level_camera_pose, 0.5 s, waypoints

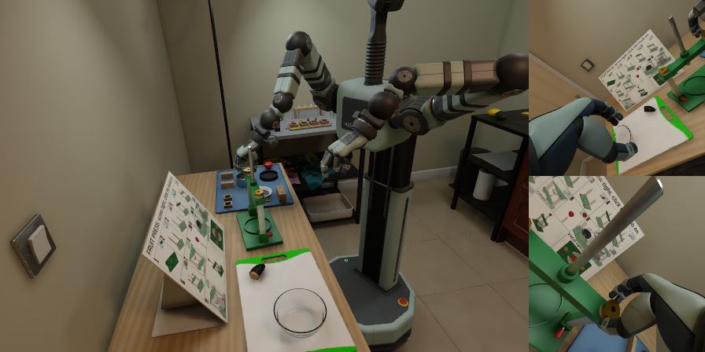R -96 477 1003, 0 100 2, -99 1 -13, 32, tips 11 15 105, 20 60 106, 5 60 106, -8 36 47. L 162 368 725, -12 99 5, 92 9 38, 40, tips 13 -13 104, 19 -65 105, 5 -66 105, -9 -34 55. Base. Camera 1529, -3 45 89, 100 7 0
R476619501500600502401501487032t500500500i500500500m500500500r500500500 L540592431488599505592509538040t500500500i500500500m500500500r500500500 B500500500

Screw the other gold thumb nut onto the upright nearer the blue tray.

R476620501501600500466501406041t502497500i500507499m500506500r500498508 L540592432488599505592509538040m500499500r500499500
